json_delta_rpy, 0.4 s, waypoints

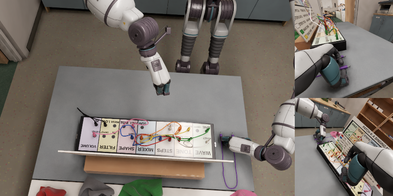R 530 -291 272, 1 0 -100, 90 43 1, 7, tips 24 39 133, 26 78 135, 8 54 93. L 650 90 -2, -47 1 -88, 3 100 0, 12, tips 25 -36 132, 26 -81 135, 9 -54 93. Base. Camera 1025 -337 1194, -43 0 -90, -5 100 3

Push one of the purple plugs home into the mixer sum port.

{"right": {"position": {"x": 1.3, "y": 0.0, "z": -0.2}, "thumb": {"thumb_x": -0.4, "thumb_y": -0.4, "thumb_z": 0.0}, "index": {"index_x": 0.1, "index_y": 0.2, "index_z": 0.2}, "middle": {"middle_x": -0.1, "middle_y": 0.1, "middle_z": 0.2}}, "left": {"position": {"x": -0.8, "y": 0.8, "z": -4.6}, "rotation": {"roll": 0.1, "pitch": 0.1, "yaw": 0.0}, "grip": 0.06, "thumb": {"thumb_x": -1.0, "thumb_y": -3.8, "thumb_z": 1.1}, "index": {"index_x": -0.2, "index_y": 4.2, "index_z": 0.9}, "middle": {"middle_x": 0.0, "middle_y": -0.1, "middle_z": -0.7}}, "base": {"forward": 0.0, "left": -0.2, "turn_left": 0.0}}
